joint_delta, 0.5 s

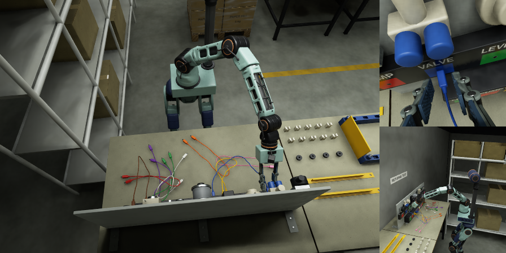R joints -49 46 -33 76 7 27 27, 725 292 196, 64 1 -77, 1 -100 -1, 34. Torso joints 376. Base. Camera 993 -42 1164, -53 2 -85, 9 100 -3

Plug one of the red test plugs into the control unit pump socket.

R365408389656457494592500 B500500500
